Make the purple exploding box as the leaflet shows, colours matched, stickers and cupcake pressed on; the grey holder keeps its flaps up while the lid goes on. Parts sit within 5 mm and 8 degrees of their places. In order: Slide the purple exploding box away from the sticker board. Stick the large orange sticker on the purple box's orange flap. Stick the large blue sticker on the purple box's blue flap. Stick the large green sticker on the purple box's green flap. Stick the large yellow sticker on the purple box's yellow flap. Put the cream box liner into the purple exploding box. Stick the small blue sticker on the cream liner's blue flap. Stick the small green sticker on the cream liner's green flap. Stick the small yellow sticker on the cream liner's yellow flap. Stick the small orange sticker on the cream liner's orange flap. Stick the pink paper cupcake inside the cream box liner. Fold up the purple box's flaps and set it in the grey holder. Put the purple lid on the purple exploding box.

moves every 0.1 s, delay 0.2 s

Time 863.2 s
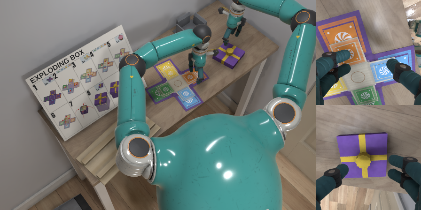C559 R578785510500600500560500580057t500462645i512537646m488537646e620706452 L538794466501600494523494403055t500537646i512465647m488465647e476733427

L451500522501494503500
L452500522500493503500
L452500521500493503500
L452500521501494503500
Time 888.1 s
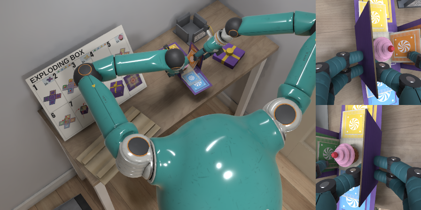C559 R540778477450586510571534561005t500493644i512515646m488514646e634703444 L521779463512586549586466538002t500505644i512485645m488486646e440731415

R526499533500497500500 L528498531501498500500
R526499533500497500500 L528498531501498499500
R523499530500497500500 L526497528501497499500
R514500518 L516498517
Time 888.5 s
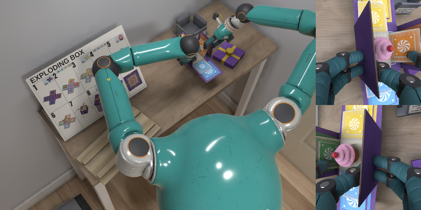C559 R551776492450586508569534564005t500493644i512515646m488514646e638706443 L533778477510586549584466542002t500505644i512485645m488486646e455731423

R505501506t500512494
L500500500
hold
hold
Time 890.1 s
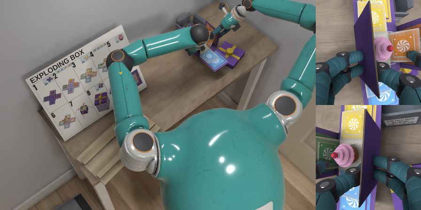C559 R557775504450586506567534566005t500493644i512515646m488514646e640709450 L540778489509586550582465545002t500505644i512485645m488486646e466731429

B507493503
B506494503
B505495503
B504495502
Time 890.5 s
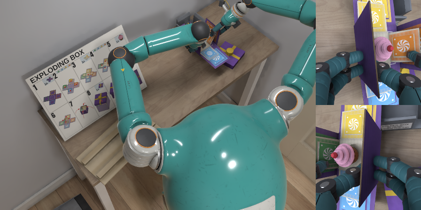C559 R558776508450586506566534567005t500493645i512515646m488514646e641709454 L541778492508586550582465545002t500505644i512485645m488486646e467731433

B504496501
B503497501
hold
hold
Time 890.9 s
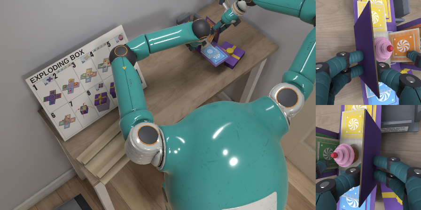C559 R559775511449586505566534567005t500493645i512515646m488514646e642709458 L541778495508586551582465546002t500505644i512485645m488486646e468731435

B501499500
B502498501
B503497502
B504496502
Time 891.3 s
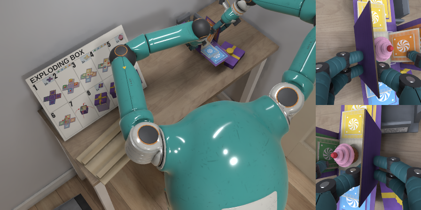C559 R558775511450586506565534568005t500493645i512515646m488514646e642709458 L541777495508586551582465546002t500505644i512485645m488486646e469731435

B505495502
Rt500512494 B505495502
B506494502
B507493503
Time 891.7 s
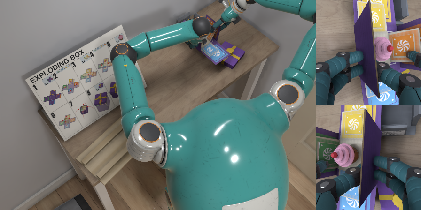C559 R559775513449586505565534568005t500493645i512515646m488514646e642709461 L541778497508586551581465547002t500505644i512485645m488486646e469731437

B507493503
B507493503
B507493503
B507493503
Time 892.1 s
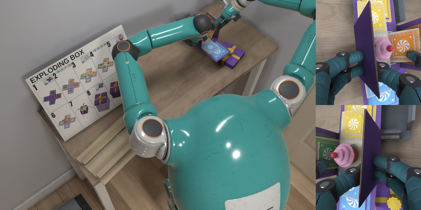C559 R559776517449586505564534568005t500493645i512515646m488514646e643709465 L542778501507586551581465547002t500505644i512485645m488486646e470731440

B506493503
Rm500486494 B505494503
B505495502
B504496502
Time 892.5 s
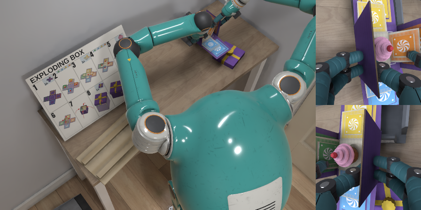C559 R560776521449586504564534569005t500493645i512514646m488514646e644709470 L543778505507586551581465548002t500505644i512485645m488486646e472731443

B503497501
B502498501
hold
B501499501
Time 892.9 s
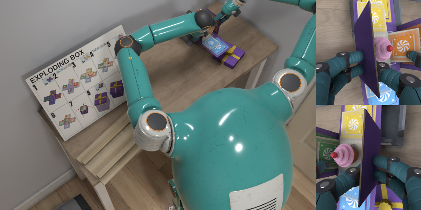C559 R560776523449586504563534569004t500493645i512514646m488514646e645709473 L543778507507586551580465548002t500505644i512485645m488486646e472731445

B502498501
B503497501
B504496501
B505495502
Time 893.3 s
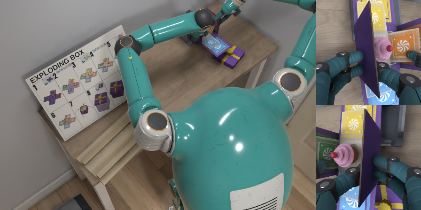C559 R560775524449586504563534570004t500493645i512514646m488514646e645709474 L543778508506586551580465549002t500505644i512485645m488486646e472731445

B506494503
B507493503
B507493503
B507493503
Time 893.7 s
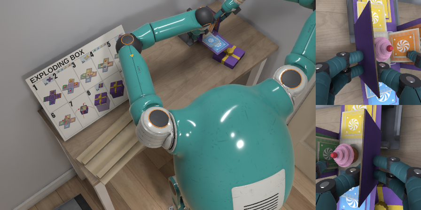C559 R560775527449586503563534570004t500493645i512514646m488514646e646709477 L543778510506586551580465549002t500505644i512485645m488486646e473731447

B506494503
B505495502
B504495502
B504496502
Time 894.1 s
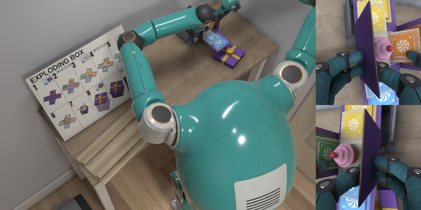C559 R561776531449586503562534570004t500493645i512514646m488514646e646709482 L544778514506586551579465550002t500505644i512485645m488486646e474731450

hold
Li500508498m500514494
hold
hold
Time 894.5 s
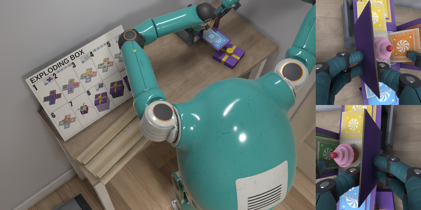C559 R561776533449586503562534571004t500493645i512514646m488514646e647709484 L544778516505586551579465550002t500505644i512485645m488486646e475731452

hold
hold
hold
R500500500 L500500500500500500500
